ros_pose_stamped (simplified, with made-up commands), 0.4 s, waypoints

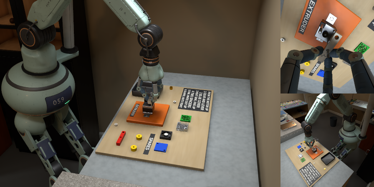R 487 122 110, 1 0 -100, 92 40 1, 11, tips 0 -17 146, 8 8 144, -9 8 144. Base. Camera 1110 -698 717, -56 67 -49, 78 63 -3
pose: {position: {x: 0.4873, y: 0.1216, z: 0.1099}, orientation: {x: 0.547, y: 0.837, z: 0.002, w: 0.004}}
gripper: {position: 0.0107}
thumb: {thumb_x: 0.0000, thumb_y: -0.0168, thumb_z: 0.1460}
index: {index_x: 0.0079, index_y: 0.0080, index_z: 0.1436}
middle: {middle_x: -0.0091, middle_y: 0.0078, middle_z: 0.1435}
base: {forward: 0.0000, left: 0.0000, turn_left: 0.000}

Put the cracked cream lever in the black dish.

pose: {position: {x: 0.4849, y: 0.1233, z: 0.1588}, orientation: {x: 0.539, y: 0.842, z: -0.002, w: 0.005}}
gripper: {position: 0.0000}
thumb: {thumb_x: 0.0000, thumb_y: -0.0075, thumb_z: 0.1419}
index: {index_x: 0.0033, index_y: 0.0012, index_z: 0.1402}
middle: {middle_x: -0.0042, middle_y: 0.0019, middle_z: 0.1400}
base: {forward: -0.0001, left: 0.0001, turn_left: 0.000}
